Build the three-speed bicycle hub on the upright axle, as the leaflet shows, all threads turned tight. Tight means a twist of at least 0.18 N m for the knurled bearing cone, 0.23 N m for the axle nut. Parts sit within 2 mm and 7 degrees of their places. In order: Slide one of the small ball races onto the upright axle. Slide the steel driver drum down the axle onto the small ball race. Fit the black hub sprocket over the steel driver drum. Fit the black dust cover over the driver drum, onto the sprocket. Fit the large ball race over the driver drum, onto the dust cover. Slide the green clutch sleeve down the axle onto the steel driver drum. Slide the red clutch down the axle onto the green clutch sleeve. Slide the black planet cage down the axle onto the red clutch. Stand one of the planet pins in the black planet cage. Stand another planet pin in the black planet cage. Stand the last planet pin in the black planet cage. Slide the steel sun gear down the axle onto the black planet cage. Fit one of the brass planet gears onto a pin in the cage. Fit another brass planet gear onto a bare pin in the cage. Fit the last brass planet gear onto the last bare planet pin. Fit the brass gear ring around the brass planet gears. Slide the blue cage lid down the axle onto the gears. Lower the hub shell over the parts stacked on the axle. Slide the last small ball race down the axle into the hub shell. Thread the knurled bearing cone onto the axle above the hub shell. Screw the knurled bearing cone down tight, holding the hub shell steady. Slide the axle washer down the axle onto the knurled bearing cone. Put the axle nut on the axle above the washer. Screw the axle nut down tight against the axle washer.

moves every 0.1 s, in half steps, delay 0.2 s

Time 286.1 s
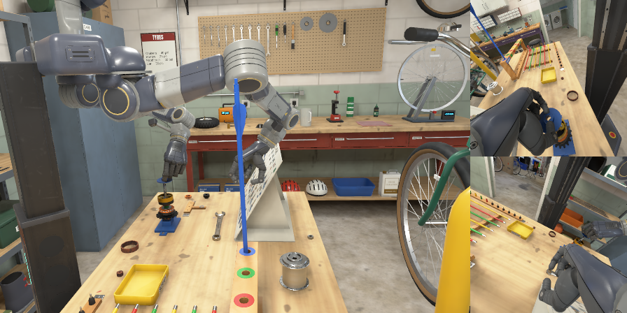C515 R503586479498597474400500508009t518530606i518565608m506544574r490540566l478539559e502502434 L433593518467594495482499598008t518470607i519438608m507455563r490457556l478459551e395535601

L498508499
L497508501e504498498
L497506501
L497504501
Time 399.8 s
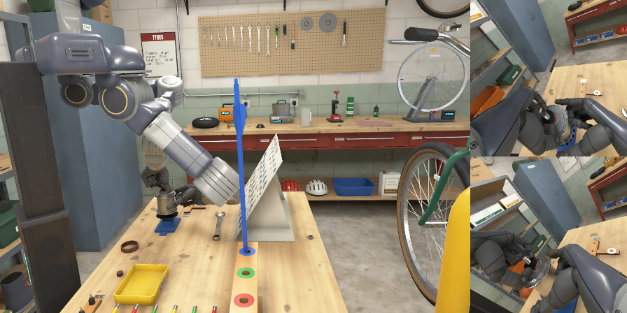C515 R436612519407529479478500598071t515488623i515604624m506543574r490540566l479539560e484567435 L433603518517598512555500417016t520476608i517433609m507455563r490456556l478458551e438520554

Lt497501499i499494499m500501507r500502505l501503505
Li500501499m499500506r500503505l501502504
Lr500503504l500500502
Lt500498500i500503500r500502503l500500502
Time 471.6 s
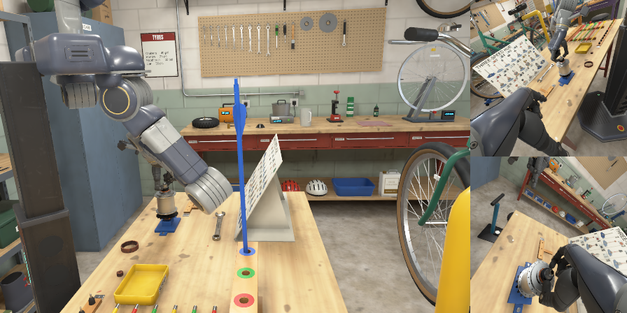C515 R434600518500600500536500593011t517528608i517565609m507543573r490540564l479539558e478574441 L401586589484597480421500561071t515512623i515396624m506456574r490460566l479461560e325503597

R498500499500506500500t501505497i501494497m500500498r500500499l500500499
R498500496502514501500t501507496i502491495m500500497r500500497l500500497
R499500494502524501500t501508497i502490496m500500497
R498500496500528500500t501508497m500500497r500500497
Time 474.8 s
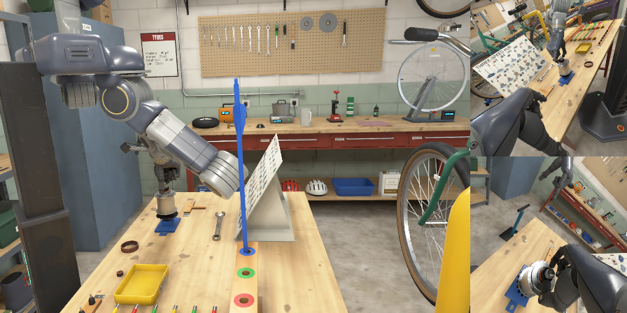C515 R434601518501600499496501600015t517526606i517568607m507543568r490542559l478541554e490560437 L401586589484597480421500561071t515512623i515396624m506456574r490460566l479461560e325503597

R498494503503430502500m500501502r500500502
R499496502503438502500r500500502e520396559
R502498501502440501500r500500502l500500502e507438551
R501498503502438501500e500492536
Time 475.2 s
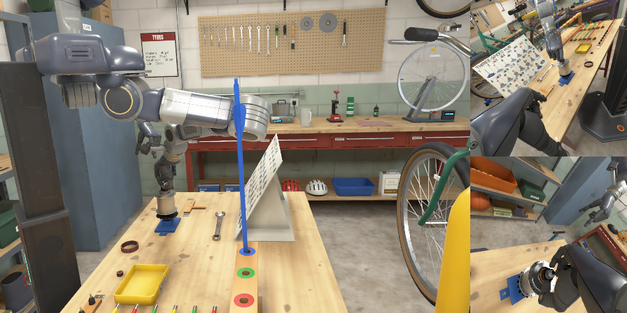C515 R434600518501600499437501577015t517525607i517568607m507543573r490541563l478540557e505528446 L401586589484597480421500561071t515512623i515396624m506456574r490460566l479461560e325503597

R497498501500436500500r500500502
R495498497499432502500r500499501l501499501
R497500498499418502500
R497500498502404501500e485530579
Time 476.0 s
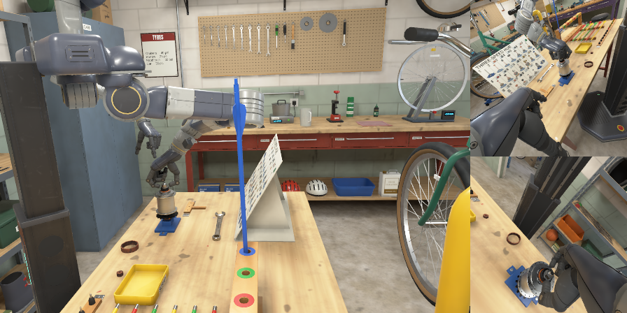C515 R433600518500600500404500472015t517525607i517568607m507544574r490540566l479539560e502529471 L401586589484597480421500561071t515512623i515396624m506456574r490460566l479461560e325503597

R501500496501396498500
R501500496501396498500e447484585
R499500494501396498500
R499500494501400498500t501505500i501496501e446482565
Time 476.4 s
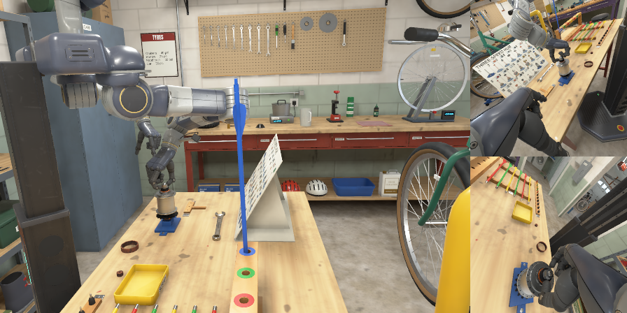C515 R433600518500600500454500411015t517525607i517568607m507544574r490540566l479539560e493528493 L401586589484597480421500561071t515512623i515396624m506456574r490460566l479461560e325503597

R499500494500412500500
R501498496500430500500i500495500e468482534
R501498496500462500500t500502500
R501500498t500501500i500500499
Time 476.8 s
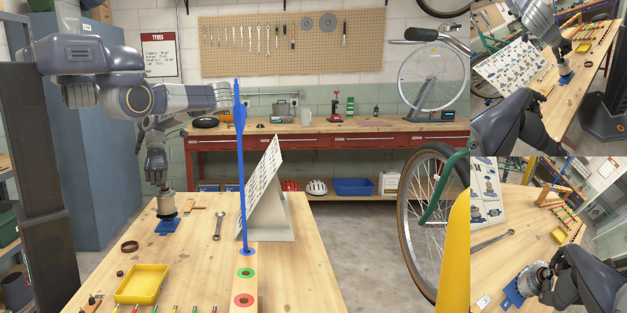C515 R432600518500600500533500406010t518529607i518566608m507544574r490540566l479539560e481523508 L401586589484597480421500561071t515512623i515396624m506456574r490460566l479461560e325503597

R499502497500504500500t500501500
R499500497501512498500t500503500
R499498497501536498500t500503500
R498500499500564500500t500504500e530514470
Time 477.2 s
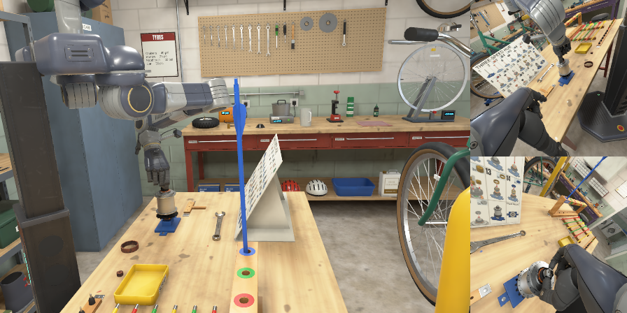C515 R433600518500600500542500409008t518531607i518564607m507544574r490540566l479539560e480523509 L401586589484597480421500561071t515512623i515396624m506456574r490460566l479461560e325503597

R499500497500586500500t500500499i500498500
R501500498502598501500t501503497i501495498m500500498r500500498l500500498e550514440
R504500498502602501500t501507496i501492497m500500497r500500497l500500497
R504498498500604500500t502509495i501492496m500500497l501500497e552512419
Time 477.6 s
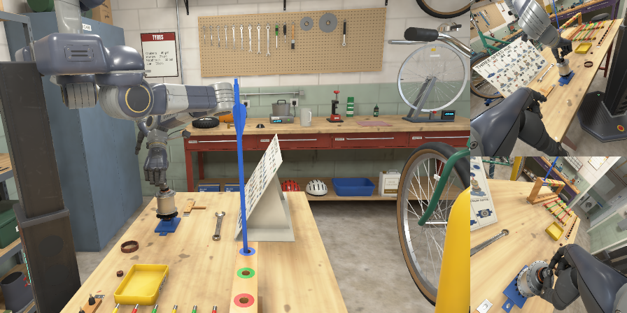C515 R432600518501600500499500400006t517533607i518565607m507544574r490540566l479539560e486526503 L401586589485597479421500561071t515512623i515396624m506456574r490460566l479461560e325503597

R502498497500604500500t502510496i501492497m500500497r500500497l501501497
R503498495500604500500m500500497r500500497e546510400
R502498494502604501500m500500497l500500498
R502500494502602501500m500500497r500500497l500500498e530500395
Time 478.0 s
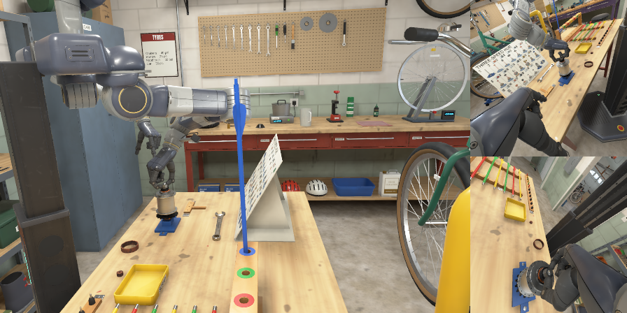C515 R433600519501600500428500430005t516533606i518562607m507544571r490540563l479539556e497529485 L401586589485597479421500561071t515512623i515396624m506456574r490460566l479461560e325503597

R500500493502602501500m500500497l500500498
R500498493500600500500e517474410
R500498493500588500500m500500497r500501498l500501498
R498500492502574501500
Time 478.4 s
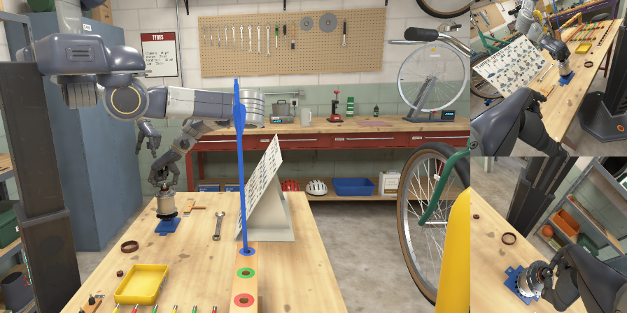C515 R434600519501600500400501501004t516533606i518562607m507544567r490540559l479540554e504529463 L401586589484597479421500561071t515512623i515396624m506456574r490460566l479461560e325503597

R498500492502566501500e501480462
R497500491500564500500m500501498r499501499l500501499e494536448
R494500491500566500500e484588431
R494500491502568501500e469608431
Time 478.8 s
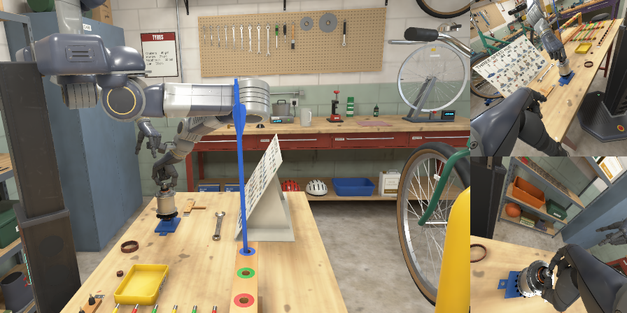C515 R434600519500600499422501562004t516534606i518562607m507544564r491541557l479541552e505526448 L401586589485597479421500561071t515512623i515396624m506456574r490460566l479461560e325503597

R494500491501568498500r500501499
R494498494501568498500
R495498497501546498500
hold
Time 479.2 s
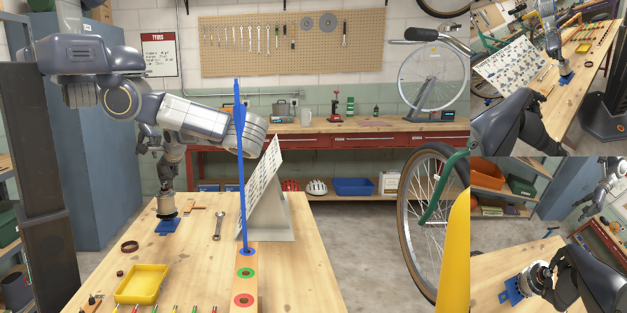C515 R435600518500600499463501593005t515534606i518562607m507545562r490542556l478542551e496549436 L401586589484597480421500561071t515512623i515396624m506456574r490460566l479461560e325503597

R494498498500502500500
hold
hold
hold
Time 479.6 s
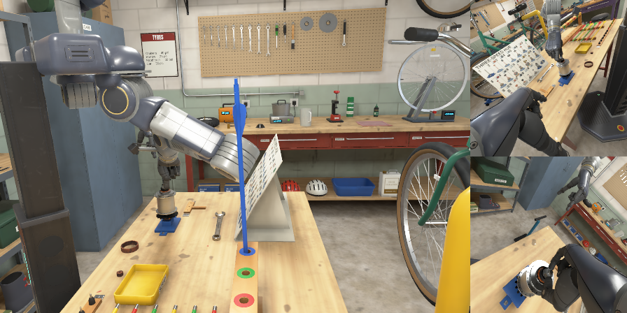C515 R435600518500600500476500597005t515533606i518562607m507545562r490542556l478542551e494553435 L401586589484597480421500561071t515512623i515396624m506456574r490460566l479461560e325503597

hold
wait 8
Rt504509495r500501499
hold
Rt503507497i501495498r500501500
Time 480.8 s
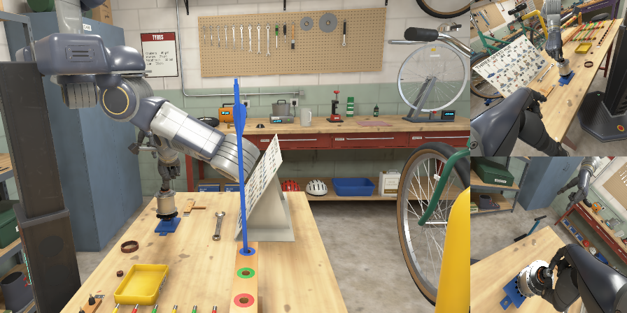C515 R435600518500600500476500597005t516533606i518562607m507545562r490542556l478542551e494553435 L401586589484597480421500561071t515512623i515396624m506456574r490460566l479461560e325503597

Rt500502499i500498499r500499500
Rt499499500i500501500
Rt500497500i500502500
Rt500496501i499504500
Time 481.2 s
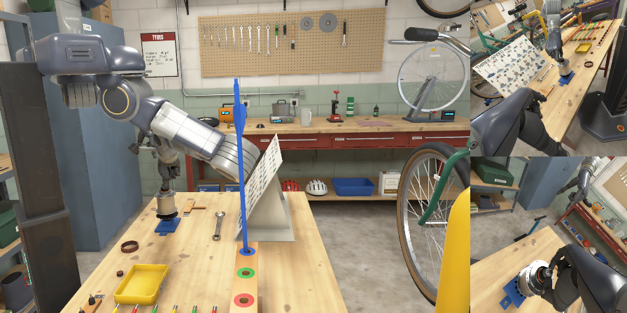C515 R435600518500600500476500597005t516533606i518562607m507545562r490543556l478542551e494553435 L401586589484597480421500561071t515512623i515396624m506456574r490460566l479461560e325503597

Rt500495500i499505500m500500501r500500501
Rt501494501m500499505r500500503l500499501
Rt501496499m500498507r500499503l501498505
Rm500498508r500499507l500499504
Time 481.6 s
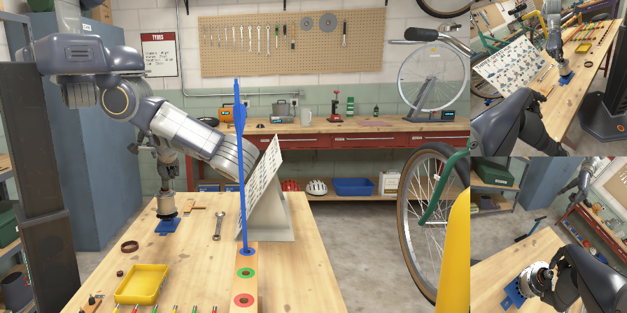C515 R434600518500600500476500597013t515528607i517567607m507545563r490542556l478542551e494553435 L401586589484597480421500561071t515512623i515396624m506456574r490460566l479461560e325503597

Rt501500499m500500506r500500504l500499503
R499500497500496500500m500501505r500500503l501498503
R499500497500478500500r500500502l501498503
R499500497500456500500
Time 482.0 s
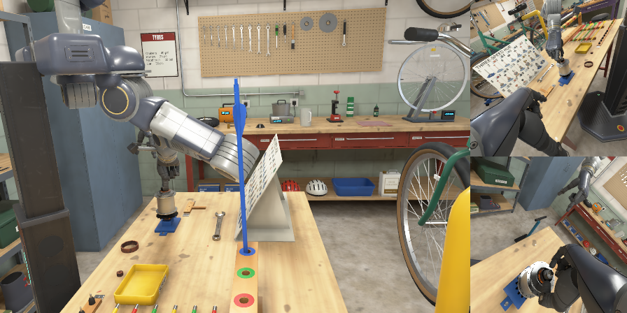C515 R434600518500600500476500597015t516525606i517568607m507543571r490541562l478540555e494553436 L401586589484597480421500561071t515512623i515396624m506456574r490460566l479461560e325503597

R498500496500440500500r500500502
R498500499500436500500r500500502l500501501
R499498502502442501500
R499498502502454501500t501505500i501495500l500501501
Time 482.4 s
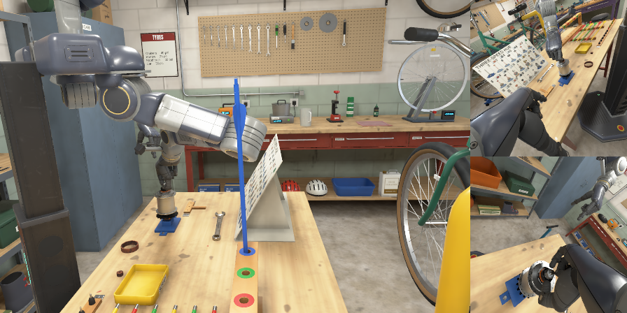C515 R434600518500600499448501586016t517525606i517568607m507544574r490541564l479538558e501539440 L401586589484597480421500561071t515512623i515396624m506456574r490460566l479461560e325503597

R498498499502474501500
hold
Ri500495500
Rt500501500
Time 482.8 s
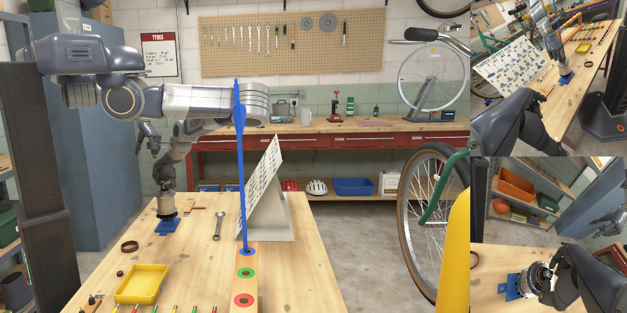C515 R434600519500600500423500564011t517528606i518565607m507544574r490541566l479539559e505524450 L401586589484597479421500561071t515512623i515396624m506456574r490460566l479461560e325503597

Rt500502500i500496500
Rt500503500i500501500
Rt500504500i500501500
Rt500504498i501495498
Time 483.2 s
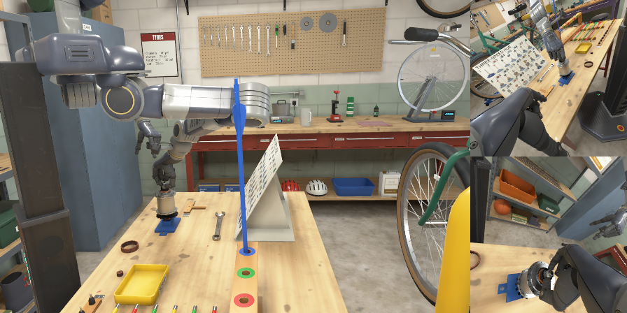C515 R434600518500600500423500563006t518531606i518561608m507544574r490541566l479539559e505524450 L401586589484597480421500561071t515512623i515396624m506456574r490460566l479461560e325503597

Rt501511494i502487493m500500497r500500497l500500498
Rt502518490i504481489
Rt502519489i504480488m500500497l501500497
R499500497500502500500t502520489m500500497r500500497
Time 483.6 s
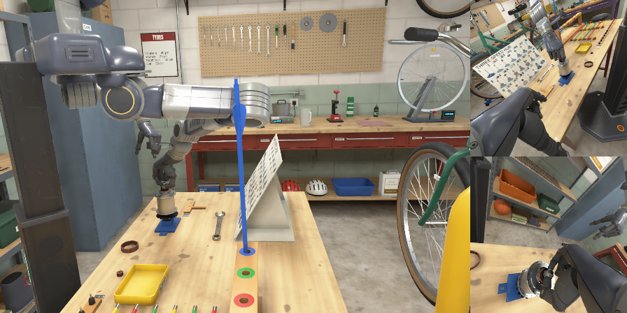C515 R434600518500600500423500563005t518532606i518561608m507544573r490541565l479539559e505524449 L401586589484597480421500561071t515512623i515396624m506456574r490460566l479461560e325503597

R499500497500510500500t502521488m500500497l501501498e500496500
R498498496500518500500i504481489m500500497r499500497l500500498e500502493
R498500496500526500500m500500497r499500497l500500498
R499500497500530500500
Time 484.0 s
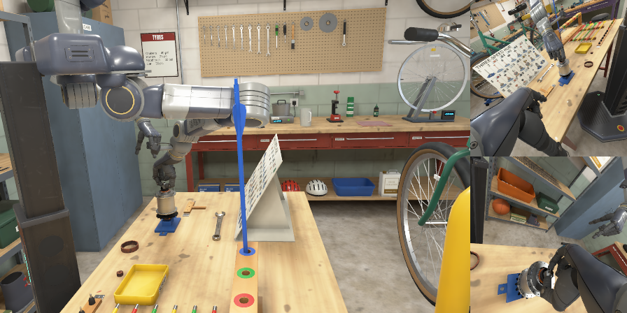C515 R434600518500600500426500567003t517534606i519559607m507544569r491541561l479540555e505524449 L401586589484597480421500561071t515512623i515396624m506456574r490460566l479461560e325503597

R499500497500532500500m500500497r500501497l500501498
R499500497500532500500
R501500498499532497500t506519489m500500497r500501498l500501498
R501500498499532497500
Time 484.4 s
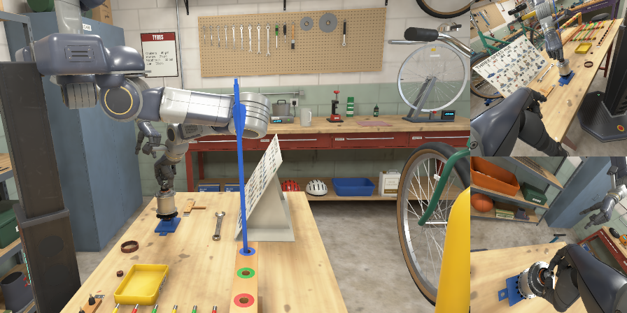C515 R434600518499600500441500581002t515534606i518559607m507544566r490541559l479540554e504531444 L401586589484597480421500561071t515512623i515396624m506456574r490460566l479461560e325503597

R501500496501534496500
R501500496501532496500m500501499r500501499l500501499
R502500497502528497500
R502500497502522497500
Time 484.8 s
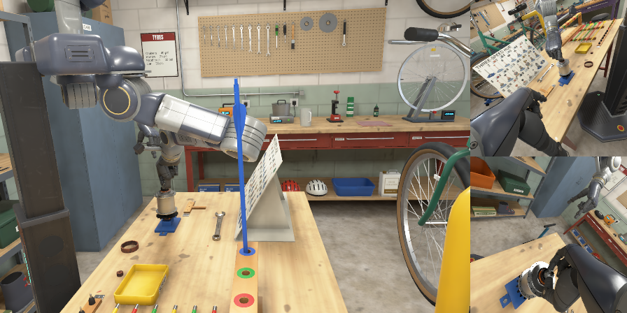C515 R434600518499600499462500593002t515534606i518559608m507544563r490541557l478541552e499544438 L401586589484597480421500561071t515512623i515396624m506456574r490460566l479461560e325503597

R501500498501512496500
R501500498499504497500
hold
hold
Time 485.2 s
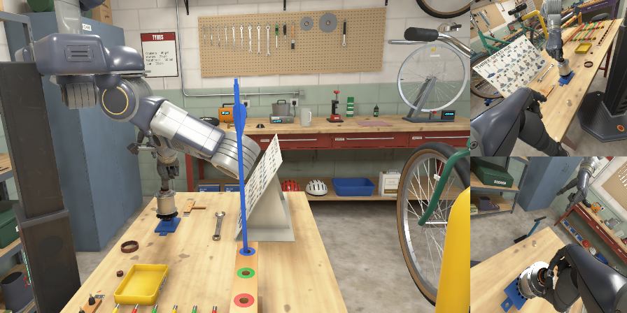C515 R434600518499600500477500597003t515534606i518559608m507545562r490542556l478542551e495552436 L401586589485597480421500561071t515512623i515396624m506456574r490460566l479461560e325503597

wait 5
Rt507519489r500501499
hold
Rt506514493i503487493
Rt502504498i501496498r500499500
Rt499499500i499501500
Rt498498500i497502500
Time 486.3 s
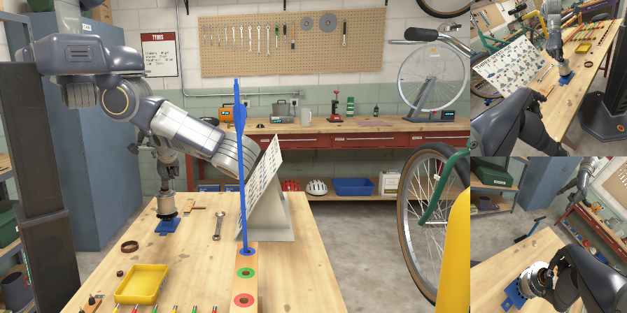C515 R434600518499600500477500597003t516534606i519559608m507545562r490543556l478542551e495552436 L401586589484597480421500561071t515512623i515396624m506456574r490460566l479461560e325503597

R499500497t499496500i498503500
Rt500495501i499505500m500500501r500500501l500500501
Rt501492501i498510500m500499505r500499502
Rt501495500i497511501m500498507r500499506l501498505
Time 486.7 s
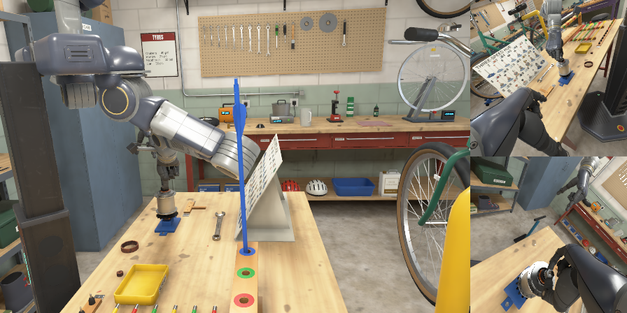C515 R434600518500600500478500597006t515531606i519560607m507545562r490542556l478542551e495552436 L401586589485597480421500561071t515512623i515396624m506456574r490460566l479461560e325503597

Rt502498499i497512501m500498508r500499505l501499503
Ri497511502m499500506l501498506
R501496506501494498500t501501500i497511502m499501504r500500502
R500496507501470498500i497511502m500501503r500500502l500499504
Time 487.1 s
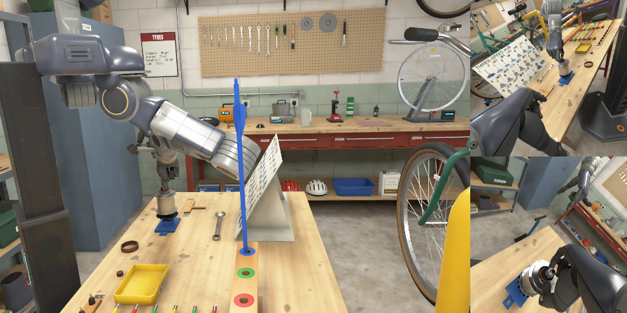C515 R434600517499600499477500597014t516525606i518564606m507543569r490541561l479540555e495552436 L401586588484597480421500561071t515512623i515396624m506456574r490460566l479461560e325503597

R500498507501446498500i497512503r500500502
R497496508501436498500m500500501r500500502e548380557
R496498502500436500500i499500501r500500502
R496498499502440501500i501494499
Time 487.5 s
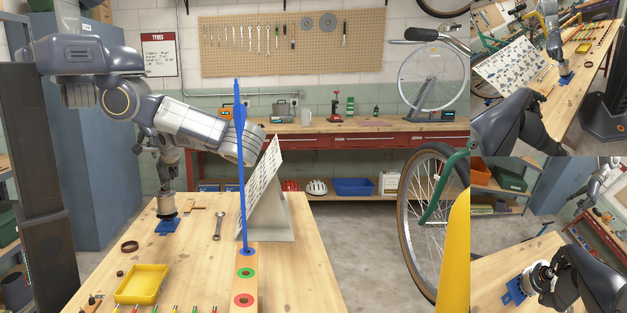C515 R434600518500600499451501587019t517526606i516575608m506544574r490541564l478539559e503534443 L401586589484597480421500561071t515512623i515396624m506456574r490460566l479461560e325503597

R498498499502442501500i501493499r500500502e507432553
R498498499502442501500i501495499e499508523
R497498498502440501500
R497498498501436503500
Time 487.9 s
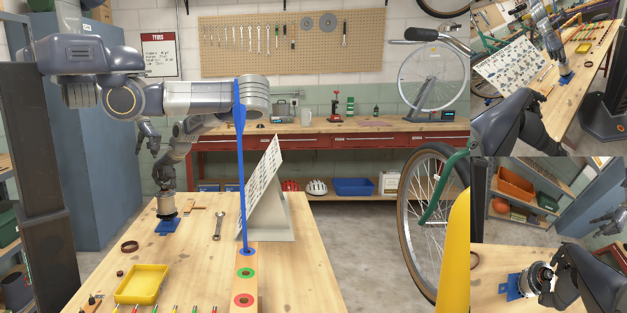C515 R434600518501600499421501561017t517526606i517571608m506544574r490541565l478539559e506519453 L401586589484597479421500561071t515512623i515396624m506456574r490460566l479461560e325503597

R498498499500434500500t500499500i500499500
R497498498500452500500t500502500i500495500
hold
Rt501504500i501495500
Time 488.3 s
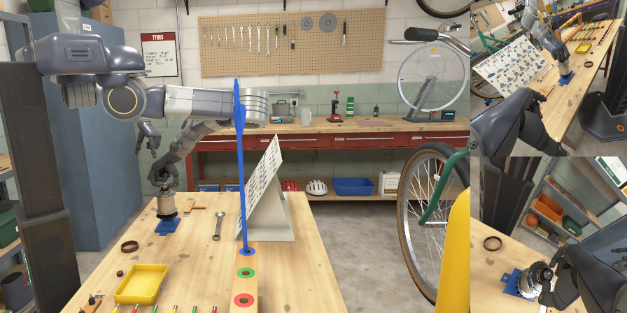C515 R434600518500600500402500517015t517526606i517569607m506544574r490541566l478539559e505527459 L401586589484597480421500561071t515512623i515396624m506456574r490460566l479461560e325503597

Ri501495500
Rt501503500i501495500
Rt500502500i500495500
Rt500503500i500495500
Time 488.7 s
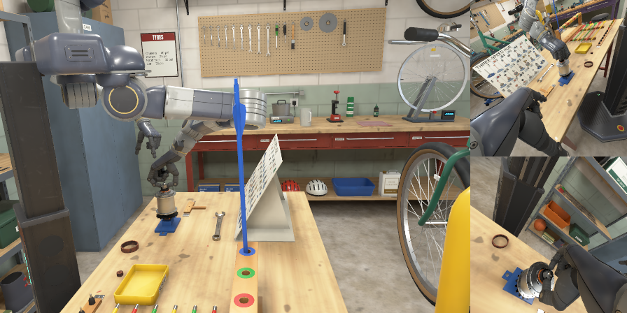C515 R433600518500600500400500509008t518529606i518562608m506543574r490541566l478539559e504528460 L401586589485597480421500561071t515512623i515396624m506456574r490460566l479461560e325503597

Rt500501500i500499500
Rt501507496i502492495m500500499r500500498l501500499
Rt501515492i503486491m500500497r500500497l501500497
Rt502519489i504482487
Rm500500497r500500497
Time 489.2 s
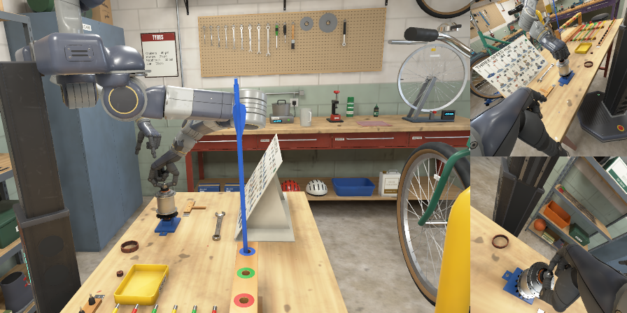C515 R433600518500600500400500509005t518531606i518560608m506543574r490541566l479539559e504528460 L401586589484597480421500561071t515512623i515396624m506456574r490460566l479461560e325503597

R499500497500506500500t502520489i504480487m500500497r500500497l501500497
R501500498500516500500m500500497
R501500498500524500500m500500497r500500497
R499500497500530500500i505479486m500500497r499500497l500500498e502486482
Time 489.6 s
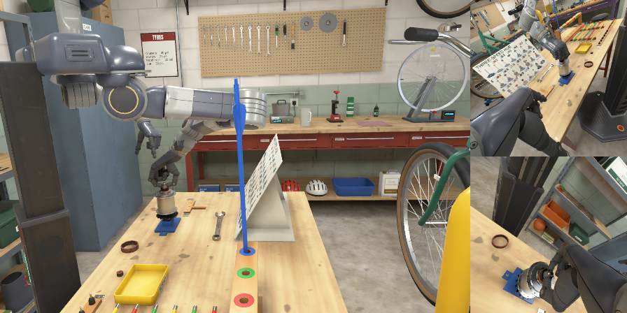C515 R433600518500600500401500511004t518532606i518560608m506543570r491540562l479539556e504528460 L401586589484597480421500561071t515512623i515396624m506456574r490460566l479461560e325503597

R499500497500532500500
R501500498500532500500m500500497r500501497l500501498
R501502498500532500500
R501502498501532498500
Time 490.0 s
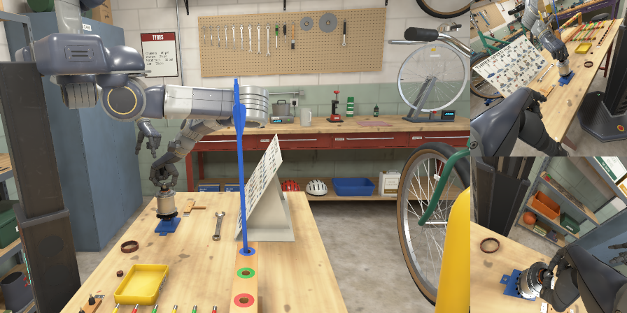C515 R433600518500600500405500532004t518532607i518560608m506544566r490540559l479539553e505526456 L401586589484597480421500561071t515512623i515396624m506456574r490460566l479461560e325503597

R502502497501532498500m500501498r499501499l500501499e501478491
R502502497500532500500
R501502498500528500500
R501500496500524500500m500501500r500501499l500501500
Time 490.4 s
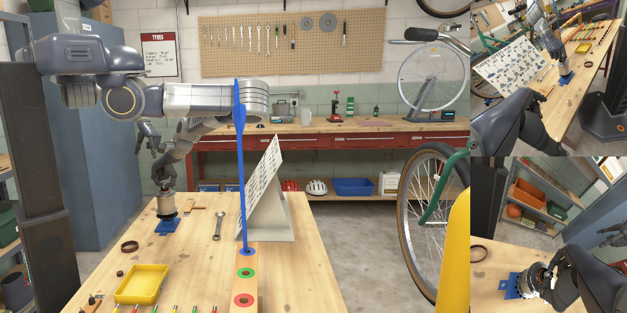C515 R434600518500600500418500557004t518532607i518560608m506544563r490541557l479540551e505521452 L401586589485597480421500561071t515512623i515396624m506456574r490460566l479461560e325503597

R501500496500516500500e499502494
hold
hold
hold
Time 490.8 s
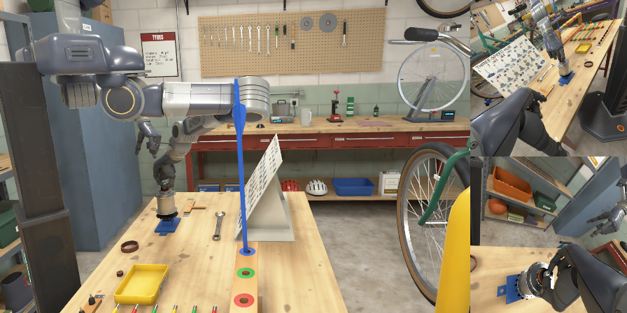C515 R434600519499600500427499568004t519533606i518559608m506545563r490542556l478541551e505521451 L401586589484597479421500561071t515512623i515396624m506456574r490460566l479461560e325503597

hold
hold
hold
hold
hold
hold
hold
hold
hold
hold
hold
hold
Rt500519488
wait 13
R501500496498510499500
R501502496498522499500
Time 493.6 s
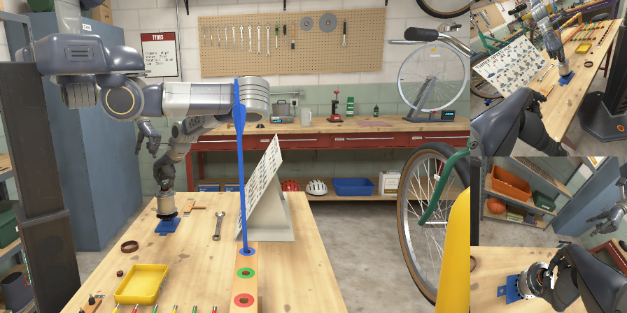C515 R434600519500600501427499568004t519533607i518559608m506545563r490542556l478542551e505521450 L401586589485597480421500561071t515512623i515396624m506456574r490460566l479461560e325503597

R501502496498530499500
R502502494498534499500
R502502494499536502500
R501502496497536501500
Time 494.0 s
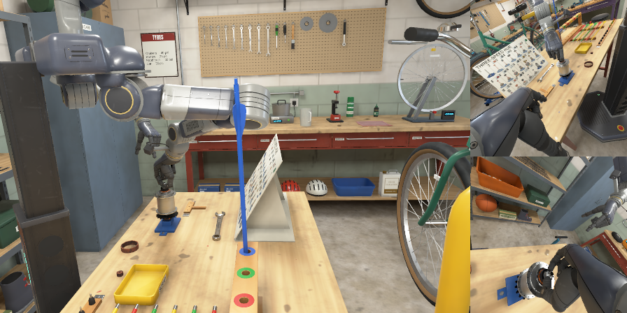C515 R434600518500600501437500578004t518533607i518559608m506545563r490542556l478542551e505527447 L401586589485597479421500561071t515512623i515396624m506456574r490460566l479461560e325503597

R501502496498536499500
R501502496498536499500
R501500496498532499500
R501500496500526500500
